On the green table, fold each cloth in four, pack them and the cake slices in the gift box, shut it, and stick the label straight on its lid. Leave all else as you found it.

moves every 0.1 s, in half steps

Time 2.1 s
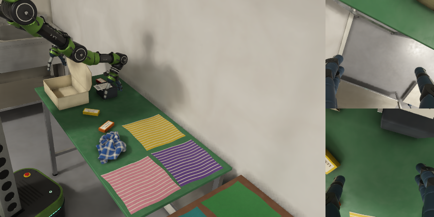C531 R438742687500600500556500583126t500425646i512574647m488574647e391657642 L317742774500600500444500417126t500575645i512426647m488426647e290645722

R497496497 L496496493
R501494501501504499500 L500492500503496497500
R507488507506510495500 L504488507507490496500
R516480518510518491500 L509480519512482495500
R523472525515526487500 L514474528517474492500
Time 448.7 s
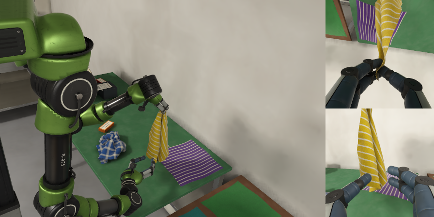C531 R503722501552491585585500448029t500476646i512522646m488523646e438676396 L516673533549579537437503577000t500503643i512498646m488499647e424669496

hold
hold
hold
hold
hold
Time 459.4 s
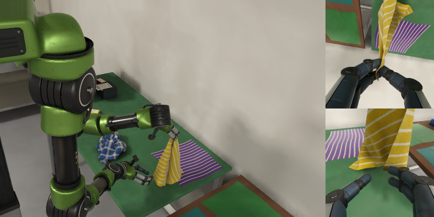C531 R505748503583551523533490406029t500476646i512522646m488523646e447677397 L529688505552578535438506578000t500503643i512498646m488499647e429665487

R506514522492562510500
R496496520498564504500
R488482519504564499500
R479470519509560495500
R474464519513552494500
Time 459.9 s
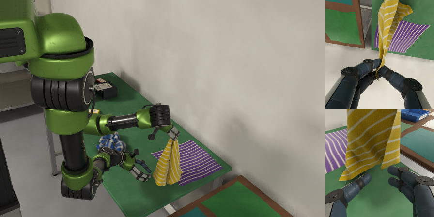C531 R505747506585552489493490401030t500476646i512523646m488523646e450677419 L529688505552578535438506578000t500503643i512498646m488499647e429665487

R471464516515544492500
R473468512513534494500
R480476508509524495500
R487486504504514496500
hold
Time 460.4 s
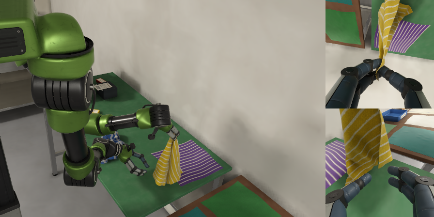C531 R500741509582550473469500405029t500476646i512523646m488523646e449674429 L529688505552578535438506578000t500503643i512498646m488499647e429666487

hold
hold
hold
L497498500
hold
R500500497
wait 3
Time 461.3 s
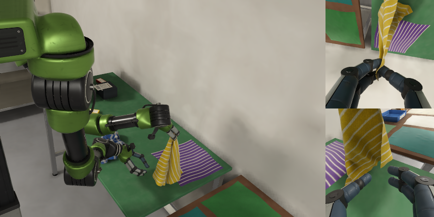C531 R500741508582550472468500405029t500476646i512523646m488523646e449674430 L529688506552578535438506578000t500503643i512498646m488499647e429666487

R504500499
R514504498
R526508495
R533512492
R537514488503500500500
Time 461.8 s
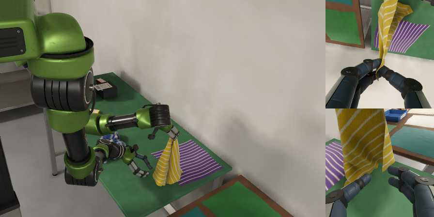C531 R505743508582550472468500405029t500476646i512523646m488523646e450674430 L529688506552578535438506578000t500503643i512498646m488499647e429666487

R539514483
R538512479501502499500
R535510473500506500500
R532508470500508500500
R530508470500510500500
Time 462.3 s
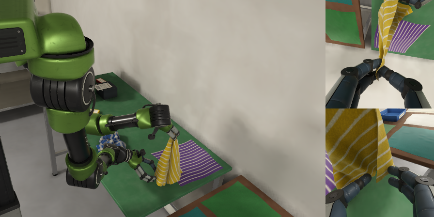C531 R513746503581550470465500406029t500476646i512523646m488523646e451675429 L529688506552578535438506578000t500503643i512498646m488499647e429666487

R524506473500510500500
R518502478500510500500
R509500486
hold
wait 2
Rt500504500i500496500m500497500
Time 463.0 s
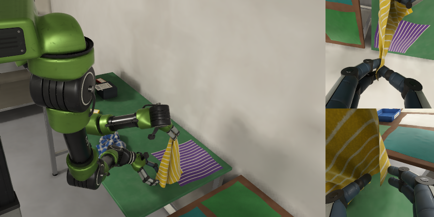C531 R516747499579550466460500408029t500476646i512523646m488523646e452675428 L529688506552578535438506578000t500503643i512498646m488499647e429666487

Rt500505500m500496500
Rt500505500i500496500m500496500
Rt500505500i500496500m500496500
Rt500505500i500496500m500496500
Rt500505500i500496500m500496500
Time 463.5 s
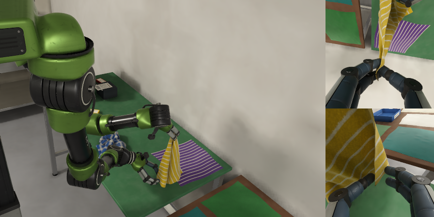C531 R516747499579550466460500408016t500484646i512516646m488517646e452675428 L529688506552578535438506578000t500503643i512498646m488499647e429666487

Rt500505500i500496500m500496500
Rt500505500i500496500m500496500
Rt500505500i500496500m500496500
Rt500505500i500495500m500496500
Rt500505500m500496500
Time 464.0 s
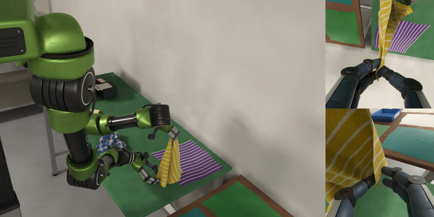C531 R516747499579550466460500408003t500491646i512510646m488511646e452675428 L529688506552578535438506578000t500503643i512498646m488499647e429666487

Rt500505500i500495500m500496500
R499498499t500505500i500495500m500496500
Rt500505500i500495500m500495500
Ri500495500m500495500
Ri500493499m500495500
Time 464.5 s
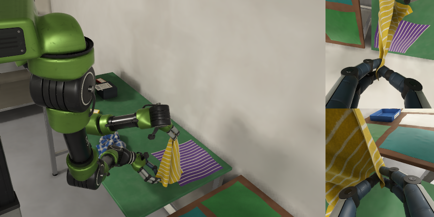C531 R516746499579550466460500408000t500495647i512507648m488507647e452675428 L529688506552578535438506578000t500503643i512498646m488499647e429666487

Rt500503499m500494500
Rt500505498i500496498m500497499
Rt500516492i500488494m500489495
Rt500526484i500480489m500482489
Rt500532478i500474485m500476486
hold
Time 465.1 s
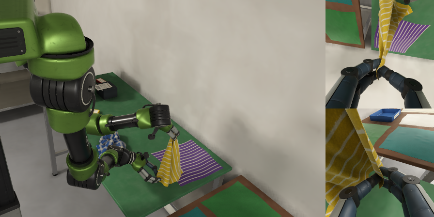C531 R516746499579550466460500408000t500497646i512505647m488504646e452675428 L529688506552578535438506578000t500503643i512498646m488499647e429666487

Rt500530480i500475486
Rt500529480
hold
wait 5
R494496497504496499500
R490492495511490498500
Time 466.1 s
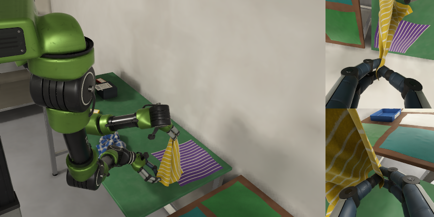C531 R516746499580551467461501408000t500497646i512505647m488504646e452675428 L529688506552578535438506578000t500503643i512498646m488499647e429666487

R485486489520484498500
R481480485526478498500
R478474482527474500500
R475472482527470500500
R475470482525468501500
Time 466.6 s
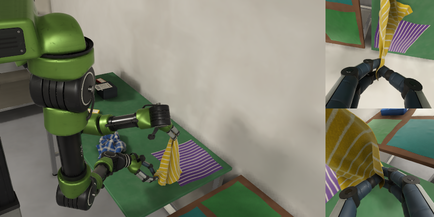C531 R512742497583554488475517405000t500497645i512505647m488504646e449677410 L529688505552578535438506578000t500503643i512498646m488499647e429666487

R474468483525468501500
R474464483524466502500
R471462483521466502500
R471458483518464505500
R470458482517466506500
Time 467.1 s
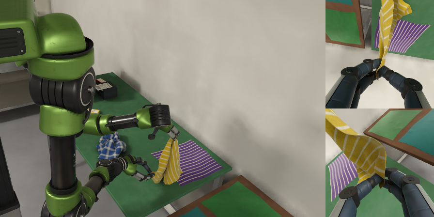C531 R506734494580556521501534406000t500498645i512505647m488504646e446676390 L529688505552578535438506578000t500503643i512498646m488499647e429666487

R474460483514470506500
R479468486510476505500
R486478494
hold
R496496501501498501500
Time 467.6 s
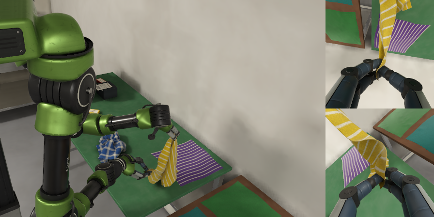C531 R503729492575557534512539409000t500498645i512505647m488504646e442674380 L529688505552578535438506578000t500503643i512498646m488499647e429665487

hold
R497498500
hold
hold
hold
hold
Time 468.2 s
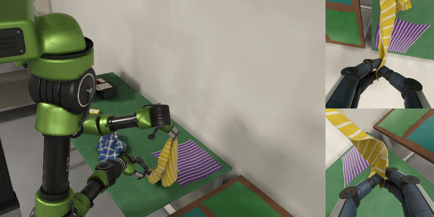C531 R503729492574557534512539409000t500498645i512505647m488504646e441673379 L529688505552578535438506578000t500503643i512498646m488499647e429666487

hold
hold
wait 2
R496498501500498500500
R494494505500492500500
R488490511500484503500
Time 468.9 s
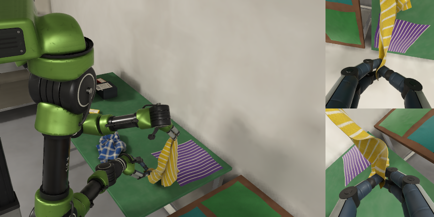C531 R503729493573557536514539409000t500498645i512505647m488504646e441673379 L529688505552578535438506578000t500503643i512498646m488499647e429666487

R481488512498474507500
R474488510495468513500t500528481
R469492501491464514500
R469494493488466514500
R471500486487472512500
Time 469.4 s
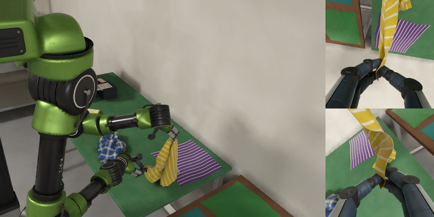C531 R497727494559565548531537412000t500498645i512505647m488504646e436672377 L529688505552578535438506578000t500503643i512498646m488499647e429666487

R479502486490482509500
R486500494
R493500498497496503500
hold
hold
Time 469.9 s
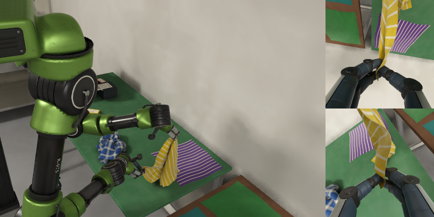C531 R495728492553569549535535413000t500498645i512505647m488504646e434671376 L529688506552578535438506578000t500503643i512498646m488499647e429665487

hold
hold
hold
hold
R490492498497496500500 L496500504
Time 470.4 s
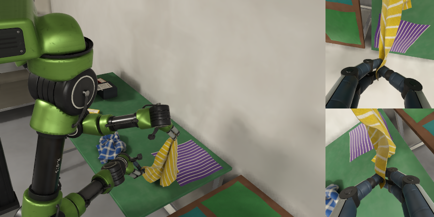C531 R495728492553569549536535413000t500498645i512505647m488504646e433671376 L529688505552578535438506578000t500503643i512498646m488499647e429665487

R483482494496488501500 L493500507497502500500
R471470492493480501500 L489500515494502503500
R464460490490474501500 L486500521491502502500
R458452492489472502500 L485500528490502501500
R458446495487470504500 L484502533490502501500
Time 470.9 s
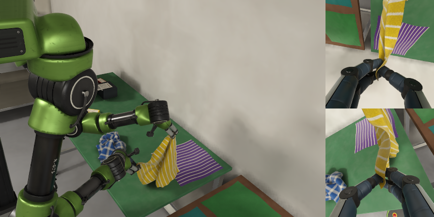C531 R489721491544573553549530418000t500498645i512505647m488504646e431670374 L527688509552580531439509578000t500503643i512498646m488499647e428666489

R458444498488474511500 L483502537487502501500
R460442501491480517500 L484504542483502502500
R460440504492486521500 L484504545480502502500
R460440510492488521500 L484504547480502502500
R460440515491488522500 L481504553480502502500
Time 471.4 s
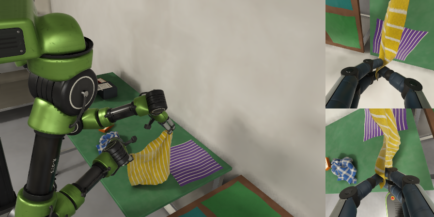C531 R480709491528580552556531423000t500498645i512505647m488504646e430670374 L524689518551584520440518578000t500503643i512498646m488499647e425668494

R461444522491488522500 L476506557480502502500
R461448528491490522500 L470508562480504502500
R460456534491490522500 L466510564477506502500
R459460541492492521500 L465510565479508503500
R458466543493492520500 L463510563480508502500
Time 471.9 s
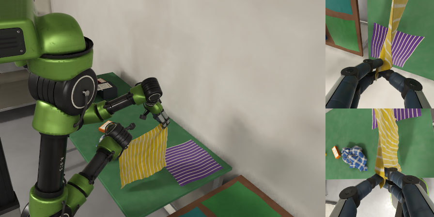C531 R472699498511587548556535425000t500498645i512505647m488503646e436673381 L519692531550587504442529576000t500503643i512498646m488499647e422669501

R460468545494492517500 L463510563481506503500
R461472544494492517500 L462510559483506502500
R467478538494494514500 L468508551486504502500
R473484530495496510500 L474506540490504501500
R484490518 L483504523
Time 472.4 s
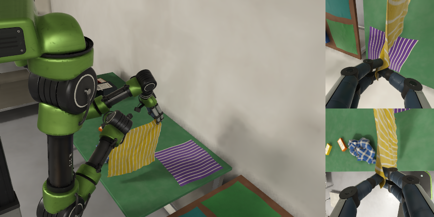C531 R465694506500590545555537425000t500498645i512505647m488503646e443676391 L512694542548587493445537575000t500503643i512498646m488500647e419670506

hold
hold
R497498497501500501500 L499498499500500500500
hold
Rm500479488
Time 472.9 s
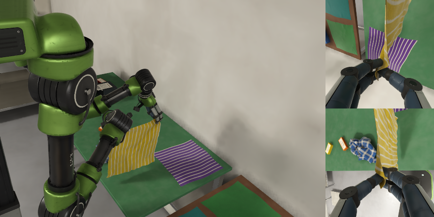C531 R465694507499589545555538426000t500498645i512505647m488503646e443676392 L512694542548587492445537575000t500503643i512498646m488500647e418670507

R497500500
hold
hold
hold
hold
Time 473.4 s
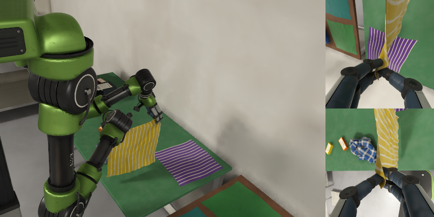C531 R464694507499589545555538426000t500498645i512505647m488503646e443676392 L512694542548587492445537575000t500503643i512498646m488499647e418670507

hold
L500498497
hold
hold
hold
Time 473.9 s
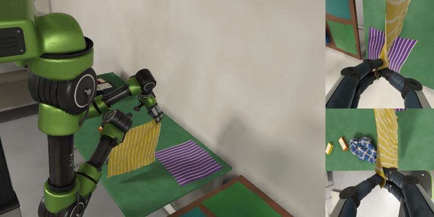C531 R464694507499589545555538426000t500498645i512505647m488503646e443676392 L512694542548587492445537575000t500503643i512498646m488499647e418670507

hold
hold
hold
hold
hold
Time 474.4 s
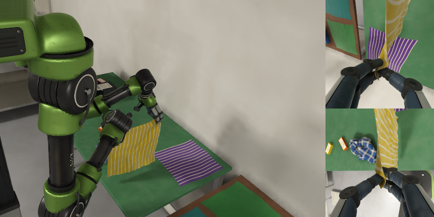C531 R464694507499589545555538426000t500498645i512505647m488503646e443676392 L512694542548587492445537575000t500503643i512498646m488499647e418670507

hold
hold
hold
hold
hold
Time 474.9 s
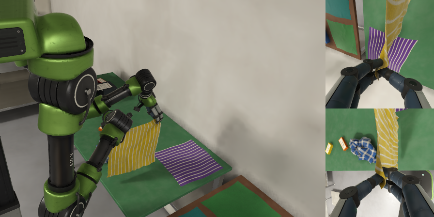C531 R465694507499589545555538426000t500498645i512505647m488503646e443676392 L512694542548587492445537575000t500503643i512498646m488499647e418670507

hold
hold
hold
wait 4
R502504496499500499500 L499504496
R505512493 L500512492501500501500
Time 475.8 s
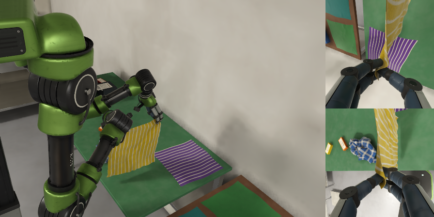C531 R465694507500590545555537426000t500498645i512505647m488503646e443676392 L512694542548587492445537575000t500503643i512498646m488499647e418670507

R509520486496500498500 L505522485503500503500
R512526481496500498500 L509526481
R515528478494500497500 L514528477506500503500
R515530475496500496500 L515530475507500505500
R517530474496500496500 L517530471507500505500
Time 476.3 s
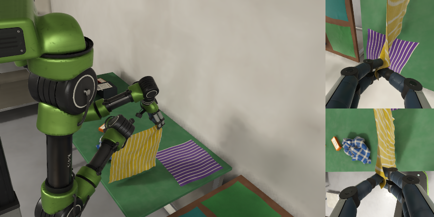C531 R468700503501591542556534425000t500498645i512505647m488503646e442676391 L515700538546589495444533576000t500503643i512498646m488499647e419670505

R517530474494500497500 L518528473507500505500
R517530474493500498500 L518528473507500505500
R517530474492500497500 L517528474505500506500
R515530475492500497500 L517530474505500506500
R515528475492500497500 L517528474505500506500
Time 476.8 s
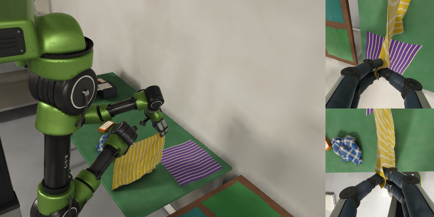C531 R472707497503593537557529423000t500498645i512505647m488503646e440675389 L519707532542591499443527577000t500503643i512498646m488499647e422669503

R517528474492500497500 L517528474505500506500
R517528474493498498500 L518528473505502506500
R517530474493500498500 L517528474505502506500
R515530475493500498500 L515528472505500506500
R515528475493500498500 L515528472504500504500
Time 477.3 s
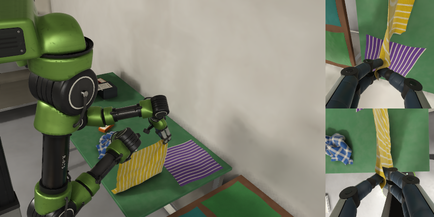C531 R476713492504595532557524422000t500498645i512505647m488503646e438675388 L523713527538593503442522578000t500503643i512498646m488499647e426667501

R515528475493498498500 L517528474504500504500
R517528474493498498500 L517530474505500506500
R517530474492500497500 L517528474505500506500
R517528477492500497500 L518528473504502507500
R515530475490500498500 L517528474504502507500
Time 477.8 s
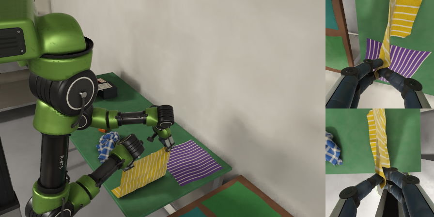C531 R480720487505596527558519421000t500498645i512505647m488503646e436675388 L527720521534594506441516579000t500503643i512498646m488499647e431664498

R515528475492500500500 L515528472504500507500
R517528474492500500500 L515528472504500507500
R517528474492500500500 L515526472503500506500
R517528474490500498500 L515528472504500507500
R515528475490498498500 L515528472504500507500
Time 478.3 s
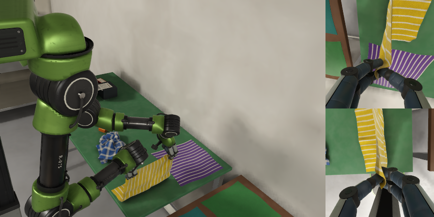C531 R484725482505597522559515420000t500498645i512505647m488503646e435675389 L530725516529595508441511580000t500503643i512498646m488499647e438660496

R514530477489498497500 L514528474505500509500
R511532479489500497500 L512532478504502507500
R506534483487500498500 L509534483504502507500
R503532489487500498500 L505530490
R500524494490500498500 L502522493498500504500
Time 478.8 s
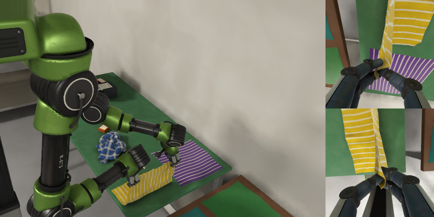C531 R487733477507599513559507420000t500498645i512505647m488503646e436675391 L533733512523597511441505580000t500503643i512498646m488499647e447653493

R499514499
L497504500499500501500
hold
R497500500
L497498500
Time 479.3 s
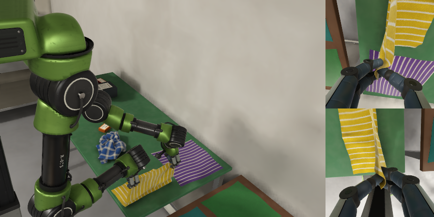C531 R487734477507599511559505420000t500498645i512505647m488503646e436676391 L533734512522597510441505580000t500503643i512498646m488499647e449651493

hold
hold
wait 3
R493500504499500499500 L493500504497500497500
R488502508496500498500 L488500511493500495500
R482504513493498495500 L481504518490500492500
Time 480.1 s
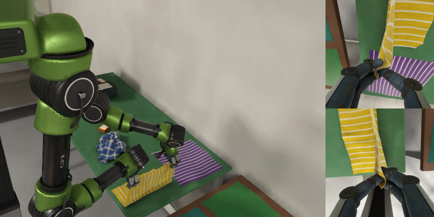C531 R486735477507599511559504420000t500498645i512505647m488503645e437676391 L533735512524597509441507580000t500503643i512498646m488499647e448652494

R479506519493498495500 L476506522489500491500
R476508522492500494500 L472510526486500491500
R475510523492500494500 L472510526485500489500
R475512523492500494500 L473512527484500488500
R476514522492500494500 L475514526484500488500
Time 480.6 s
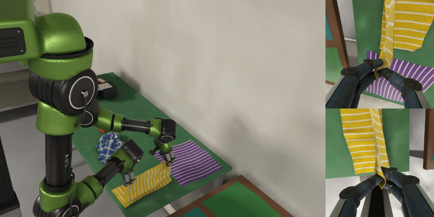C531 R482737482512599504560496420000t500498645i512505647m488503645e440676392 L528737517531595498442521579000t500503643i512498646m488500647e437661498

R478514520492500494500 L475514526484500488500
R478514520492500491500 L476514524485500489500
R478516520490500492500 L473516524483500491500
R479518519490500492500 L475518523483500491500
R481518520492500494500 L476518524483500491500
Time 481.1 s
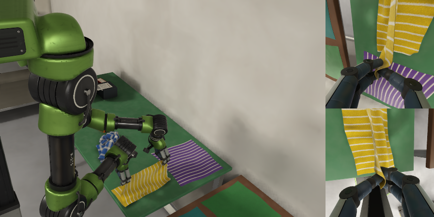C531 R478740486517599498559488420000t500498645i512505647m488503645e444677394 L524740522537592488443533576000t500503643i512498646m488500647e429666502

R482518519490500492500 L478520523485502489500
R481520518490500492500 L479520522486502491500
R481522518490500492500 L478522520486500491500
R481522518490500492500 L481522520486500491500
R482524516489500491500 L481522520486500491500
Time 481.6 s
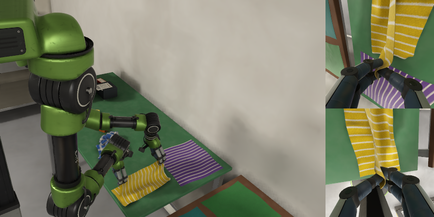C531 R474745490522597490558478422000t500498645i512505647m488503645e447677399 L519745527544587477447546571000t500503643i512498646m488500647e423668505

R485526516489500491500 L482526519488500492500
R485526516489500491500 L484526518488502492500
R485528513489500491500 L485528516488502492500
R485528513489500491500 L485528516489502494500
R487530509488500492500 L485530513489502497500
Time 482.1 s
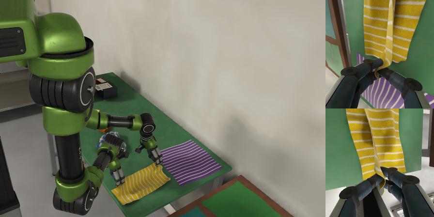C531 R472751493529594482557468424000t500498645i512505647m488503645e449677406 L516751530548582469450555567000t500503643i512498646m488500647e421669508

R488530511488500492500 L487530512489502497500
R490530509490500492500 L488530511489502497500
R490530509490500492500 L488530511490500495500
R493526507492500494500 L491526508493500495500
R494520505493500495500 L494520505
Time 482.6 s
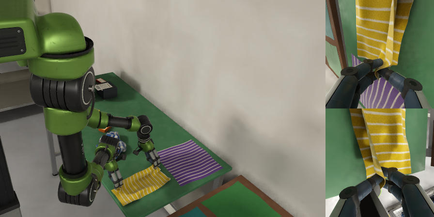C531 R470758495534591475555459427000t500498645i512505647m488503645e450677413 L514758533550578463452561564000t500503643i512498646m488500647e422668511

R496512501 L497512503497500497500
hold
hold
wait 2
Rt500523485i500480489m500484491 Lt500480487i500516490m500517489
Rt500505494i500496495m500499497 Lt500496496i500501497m500501496
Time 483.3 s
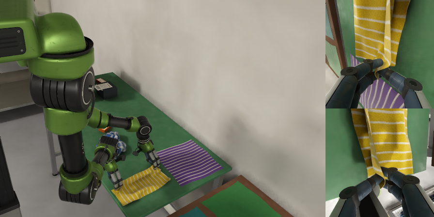C531 R470759495534590474554458427000t500498645i512505647m488503646e450677415 L514759533550577462453562563000t500503643i512498646m488500646e423667512

Rt500485500i500512499m500514501 Lt500515501i500485500m500486499
Rt500481501i500516500m500517501 L499496499t500520502i500483501m500480500
Rt500477502i500518501m500521502 Lt500523504i500479502m500479501
Rt500488501i500511501m500511501 Lt500512502i500489501m500486501
Rt500496500i500504500m500505500 Lt500504501i500496501m500495501
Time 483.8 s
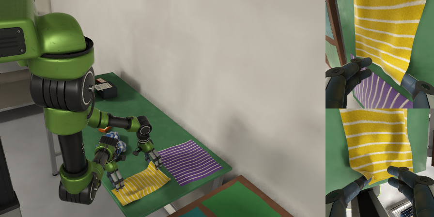C531 R470759495534590474554458427030t500476645i512523647m488523646e450677415 L514759533550577462453562563030t500524646i512477647m488477646e423667512

Rm500500501 Lt500499500
Ri500499500m500499500 Li500501500
R500496500
L499496499
R497496500
R497496500 L497496500
L497496500
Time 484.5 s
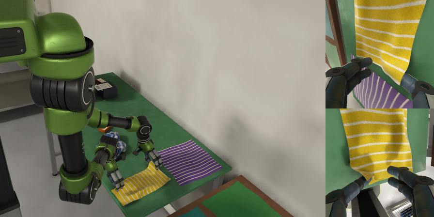C531 R470758496534590474554458427029t500476645i512522646m488522647e450677415 L514759533550577462453562563028t500523646i512478647m488478647e423667512

hold
hold
hold
R496498504 L494496503
R490496509 L490494509
R484490518 L484490518
